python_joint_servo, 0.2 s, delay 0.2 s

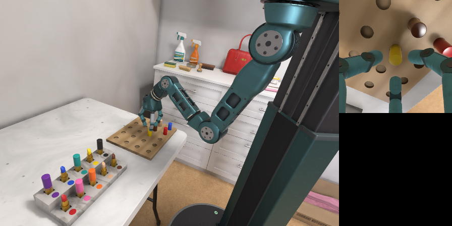R joints 48 11 110 13 -84 163, 373 -284 74, 0 0 -100, -89 46 0, 41, tips 0 -29 153, 25 14 152, -25 15 152. Torso joints 632. Base. Camera 422 490 551, -15 -88 -46, -99 11 12
arm.servo_j([0.831, 0.196, 1.927, 0.229, -1.465, 2.838])
arm.gripper.move(0.041)
arm.move_thumb(0.000, -0.029, 0.153)
arm.move_index(0.025, 0.014, 0.152)
arm.move_middle(-0.025, 0.015, 0.152)
torso.move(0.632)
base.move(0.000, 0.000, 0.000)

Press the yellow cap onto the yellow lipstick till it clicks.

arm.servo_j([0.830, 0.181, 1.897, 0.229, -1.420, 2.826])
arm.gripper.move(0.033)
arm.move_thumb(0.000, -0.024, 0.153)
arm.move_index(0.021, 0.012, 0.152)
arm.move_middle(-0.021, 0.013, 0.152)
